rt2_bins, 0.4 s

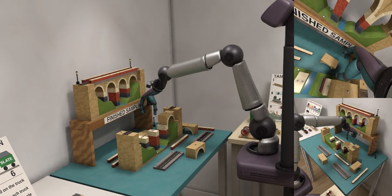R 642 -20 172, -1 0 -100, 98 -22 -1, 63, tips 15 8 124, 24 86 125, 6 86 125, -10 41 66, -21 39 60. Camera -161 1477 643, 46 -86 -23, -88 -46 -6

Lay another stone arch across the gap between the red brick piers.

0 149 133 81 129 127 125 87 128 128 128 128 128 128 128 128 128 128 128 128 128 128 128
